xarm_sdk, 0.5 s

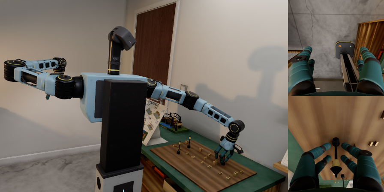R -253 -587 43, 26 0 -97, 1 100 0, 24, tips 19 -20 131, 19 21 131, -19 20 131, -19 -21 131. L 449 208 280, 0 0 -100, 0 -100 0, 112, tips 19 66 131, 19 -66 131, -19 -66 131, -19 66 131. Base. Camera -912 398 567, 84 -52 -18, -51 -85 9
right.set_servo_cartesian([-253.5, -586.5, 43.1, 179.8, 14.8, 179.5])
right.set_gripper_position(185)
right.move_thumb(18.6, -19.8, 131.1)
right.move_index(18.6, 20.7, 131.1)
right.move_middle(-18.6, 19.7, 131.4)
right.move_ring(-18.6, -20.7, 131.2)
left.set_servo_cartesian([448.6, 207.6, 280.1, -179.9, 0.0, 0.1])
left.set_gripper_position(850)
left.move_thumb(18.6, 66.1, 131.1)
left.move_index(18.6, -66.1, 131.0)
left.move_middle(-18.6, -66.1, 131.0)
left.move_ring(-18.6, 66.1, 131.0)
base.move(0.0, 0.0, 0.0)

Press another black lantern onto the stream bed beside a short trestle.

right.set_servo_cartesian([-253.5, -586.5, 43.3, 179.8, 14.8, 179.5])
right.set_gripper_position(50)
right.move_thumb(18.6, -10.3, 131.1)
right.move_index(18.6, 11.4, 131.0)
right.move_middle(-18.6, 8.9, 131.3)
right.move_ring(-18.6, -11.4, 131.2)
left.set_servo_cartesian([448.5, 207.6, 280.1, -179.9, 0.1, 0.1])
base.move(0.3, 0.0, 0.0)
